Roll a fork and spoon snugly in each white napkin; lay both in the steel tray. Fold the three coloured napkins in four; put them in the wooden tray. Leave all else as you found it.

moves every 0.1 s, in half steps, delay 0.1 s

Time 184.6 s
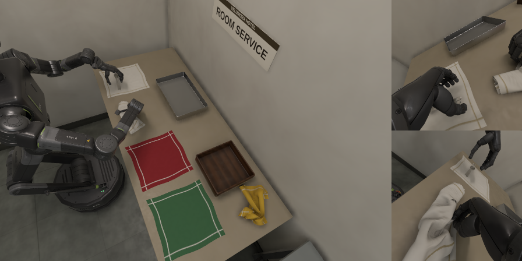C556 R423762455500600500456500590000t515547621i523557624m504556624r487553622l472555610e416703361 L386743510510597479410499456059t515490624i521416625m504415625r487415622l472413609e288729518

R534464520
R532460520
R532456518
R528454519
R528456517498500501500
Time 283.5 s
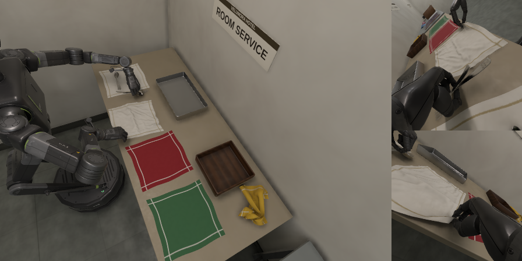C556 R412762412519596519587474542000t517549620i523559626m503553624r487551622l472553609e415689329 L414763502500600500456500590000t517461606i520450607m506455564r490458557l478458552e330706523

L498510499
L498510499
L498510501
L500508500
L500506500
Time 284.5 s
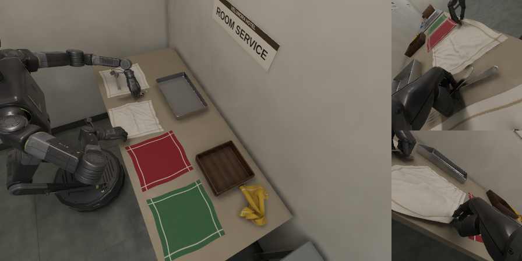C556 R412762412519596519587474542000t517549620i523559626m503553624r487551622l472553609e415689329 L414767502500600500456500590000t518461606i520449607m506456566r490458558l478459553e330708521

Li499494501m500500506r500501504l500500504
Li499495500m500501504l500500503
Lm500501503r500500502l500500502
Lt500501500r500500502
Lt500503500i499497500r500500502
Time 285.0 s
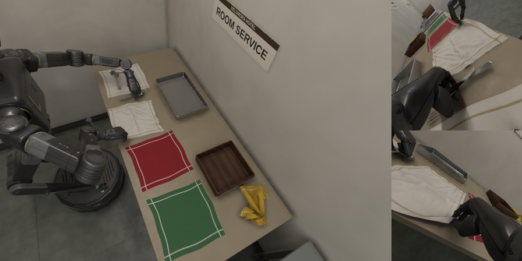C556 R412762412519596519587474542000t517549620i523559626m503553624r487551622l472553609e415689329 L414767502500600500456500590000t518464607i518441608m506456574r490459564l478460559e330708521

Lt500504500i499495500r500500502
hold
Lr500500501
Lt500504500i499496499
Lt500504500i499496499
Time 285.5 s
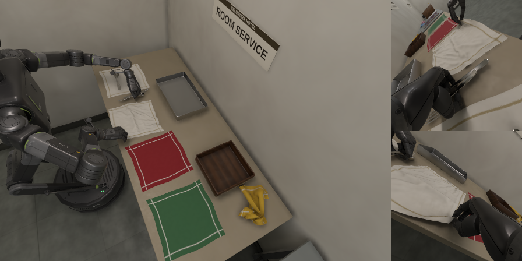C556 R412762412519596519587474542000t517549620i523559626m503553624r487551622l472553609e415689329 L414767502500600500456500590007t517468607i518436608m506456574r490460566l478460559e330708521

hold
Li499500500
Li500502500
hold
Li500502500
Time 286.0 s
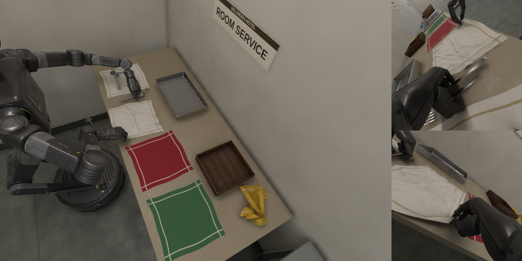C556 R412762412519596519587474542000t517549620i523559626m503553624r487551622l472553609e415689329 L414767502500600500456500590012t518472607i517433607m506456574r490460566l478460559e330708521

hold
hold
Lt500504500i500497500
L498496501502500499500t500503500
L498494501t499507501i499494500
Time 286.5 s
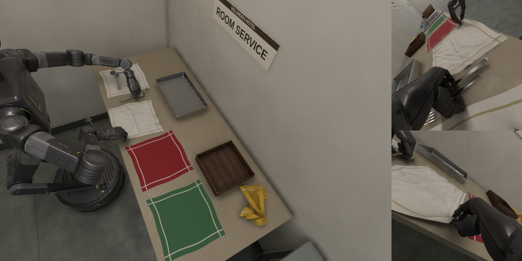C556 R412762412519596519587474542000t517549620i523559626m503553624r487551622l472553609e415689329 L414767502500600500456500590014t518473607i517433608m506456574r490460566l478460559e330708521

L500492500t499502500i499498500
L500490500t499507500i499494500
L498488501t500502499i500498500
L498486501t499507501i499493500
L498486499t500502500i500498500
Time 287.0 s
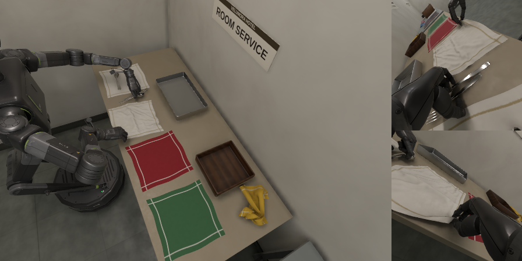C556 R412762412519596519587474542000t517549620i523559626m503553624r487551622l472553609e415689329 L414765502500600501456499590024t517480607i516426608m506456574r490460566l478460559e330707522

L498488499t499507504i499493504
L498490501t499507506i499493507
hold
Lt499503503
Lt500501502
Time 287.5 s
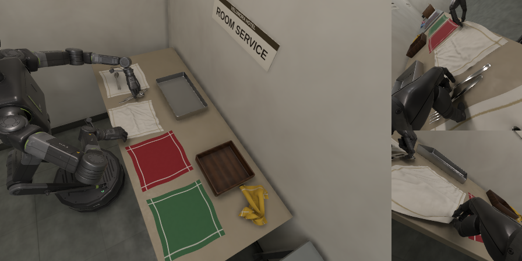C556 R412762412519596519587474542000t517549620i523559626m503553624r487551622l472553609e415689329 L414763502500600501456500590038t515489613i515417615m506456574r490460566l478460559e330706522

Lt500500501
hold
hold
L499486498
L499476496498496501500e498486509
L504468493498494501500
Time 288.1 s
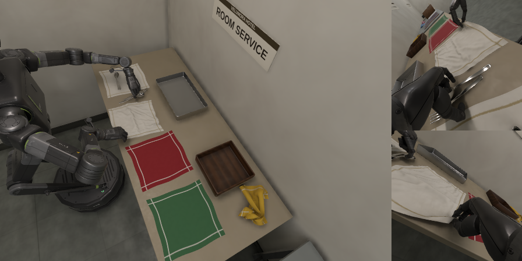C556 R412762412519596519587474542000t517549620i523559626m503553624r487551622l472553609e415689329 L414762502500600500456500590038t515489614i515416615m506456574r490460566l478460559e330706523

L509466487500494500500
L516470483500494500500
L516480483500492500500
L511490489
hold
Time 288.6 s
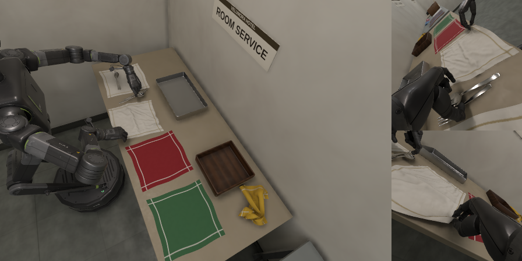C556 R412762412519596519587474542000t517549620i523559626m503553624r487551622l472553609e415689329 L417756499500600500450500587038t515489614i515416615m506456574r490460566l478460559e331703523

hold
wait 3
Lt500502502i499497503
Lt502509507i499490508
Lt501516509i500483509
Lt499518506i501483505
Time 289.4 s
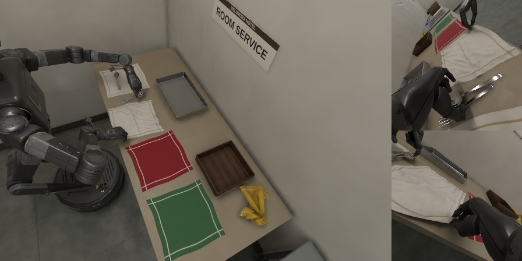C556 R412762412519596519587474542000t517549620i523559626m503553624r487551622l472553609e415689329 L417756499500600500450500587048t516495619i514409621m506456574r490460566l478460559e332703523

Lt498513502
Lt501507500
Lt500503500
hold
Lt499493501i500502501
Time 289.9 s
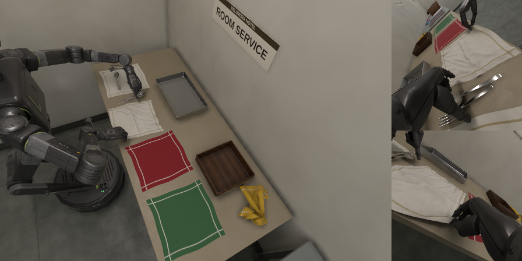C556 R412762412519596519587474542000t517549620i523559626m503553624r487551622l472553609e415689329 L417756499500600500450500587072t516512623i515395624m506456574r490460566l478460559e332703523

L498498501t500495501i500504501
L496500501499500498500t500492501i500507501
Lt500489501i500507501
L498502501i500508500
Lt500494499i500511500
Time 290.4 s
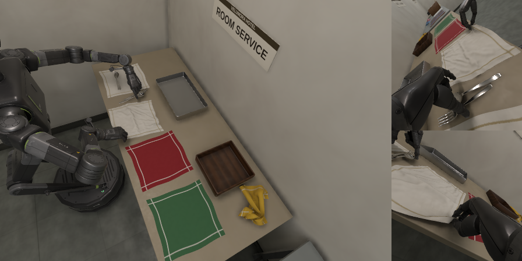C556 R412762412519596519587474542000t517549620i523559626m503553624r487551622l472553609e415689329 L417756499500600500450501587055t515500626i515403625m506456574r490460566l478460559e331703523

Lt500496498i500512500
L498500499t500492499i500506500
L498502499t500489500i500506500
Lt500489500i500505500
L498502501t500495500i500507500
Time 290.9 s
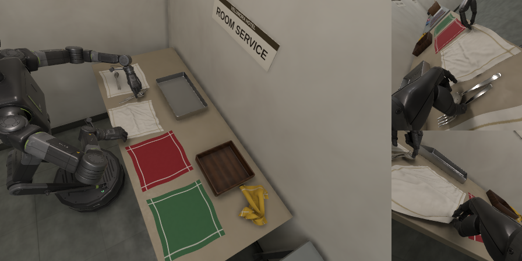C556 R412762412519596519587474542000t517549620i523559626m503553624r487551622l472553609e415689329 L417757499500600500450501587037t515488624i515417625m506456574r490460566l478460559e331703523

Lt500492500i500511500
L498500499t500499500i500503500
L499500498t500494499i500506499m500500497r500500497l501500498
Lt500499500i500503500m499500500r500501500l501501501
L498502501t500494500i500509500m500500501r500500501
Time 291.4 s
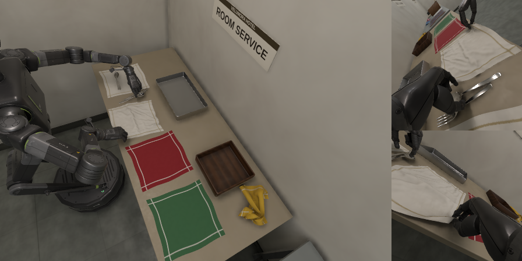C556 R412762412519596519587474542000t517549620i523559626m503553624r487551622l472553609e415689329 L417757499500600500450500587024t515480624i515426625m506456573r490460565l479460558e331704523

Lt500490500i500510500
L498500499t500489500i500510500
L498500499t500497500i500504500
Lt500497500i500502500
L498500501t500499500i500502500m500500499l500500499
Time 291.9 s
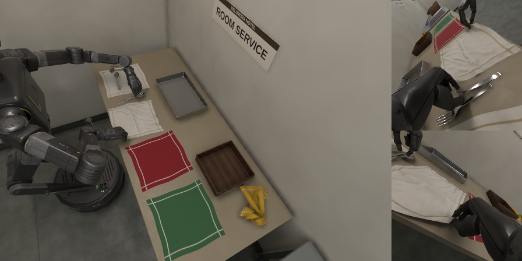C556 R412762412519596519587474542000t517549620i523559626m503553624r487551622l472553609e415689329 L417758499500600500450500587009t515471624i515437625m507456575r490460566l479461560e331704523

L500500500t500494498i501506498m500500497r500500497l500500498
Lt500498500i500501500m499500500r500500499l500499500
Lt500497499i500502499m499500500l500499500
Lt499502501i499497501m500500502r500500501l500500501
Lt499500500i500501500m500500501
Lt500496499i501504499m500500498r500500498l500500498
Lt500500501i500499500m500500501r500500501l501500500
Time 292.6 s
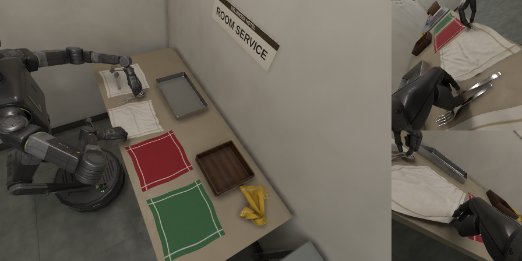C556 R412762412519596519587474542000t517549620i523559626m503553624r487551622l472553609e415689329 L417759499500600500450500587005t515468624i516440625m506456574r490460566l479461560e331704523

Lt500501501m500500501r500500501
Lt500505501i499493501m500500501l500500501
L497502497i499496501
L496508495
L495512495501500502500
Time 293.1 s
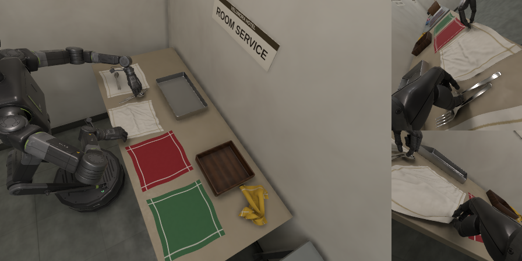C556 R412762412519596519587474542000t517549620i523559626m503553624r487551622l472553609e415689329 L417759499500600500450501587008t515469624i515437625m506456575r490460566l479461559e331704523

L498512499
L498512501
L500510500
L499506498
L498504499
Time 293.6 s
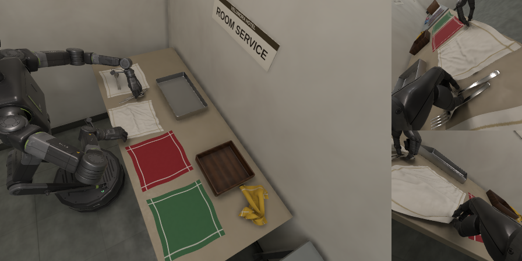C556 R412762412519596519587474542000t517549620i523559626m503553624r487551622l472553609e415689329 L417762498499600500450500587009t515470624i515436626m506456574r490460566l479461559e332706522

hold
hold
Lt500497500i500504500
Lt500495500i501506500
Lt500495500i501506500
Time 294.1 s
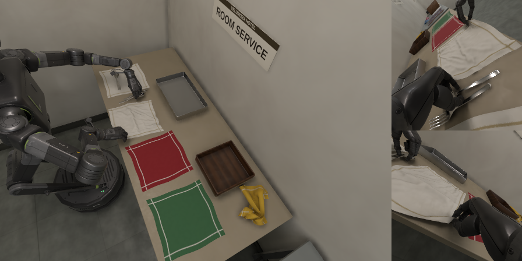C556 R412762412519596519587474542000t517549620i523559626m503553624r487551622l472553609e415689329 L417763498500600500450500587008t515470624i515437626m506456574r490460566l479461559e332706521

Lt500495500i501506500
Lt500496500i501506500
Lt500496500i501506500
Lt500495500i500505499
Lt500496499i500505498
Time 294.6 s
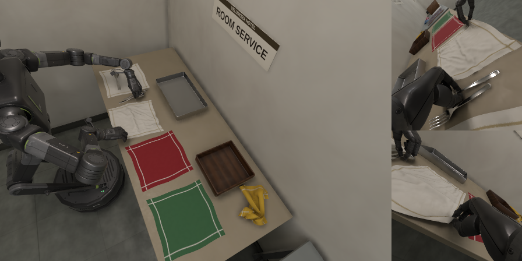C556 R412762412519596519587474542000t517549620i523559626m503553624r487551622l472553609e415689329 L417763498499600500450500587000t515463625i517445626m506456574r490460566l479461559e332706521

Lt501492497i501508497m500500497r500500497l500500497
Ll501500497
Lt501491497i501508498m500500497r500500497
Lm500500497r500500497l501499498
Li501507498m500500497r500500497l500500498
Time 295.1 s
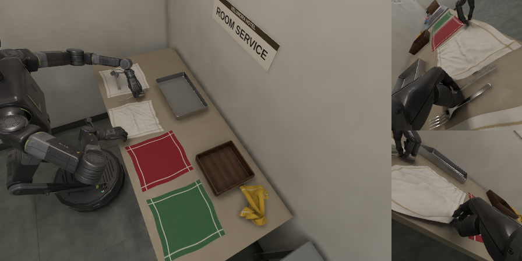C556 R412762412519596519587474542000t517549620i523559626m503553624r487551622l472553609e415689329 L417763498499600500450500587000t515460624i517449625m506456571r490460563l479461557e332706521

Lt500496499i501505498r500500498
L499498498501500498500t500499500i500501500m500500501r500500501l500500501
Li500499500m500500502l500500502
Lt500499500i499497501
Lt500500499i499497501r500500501
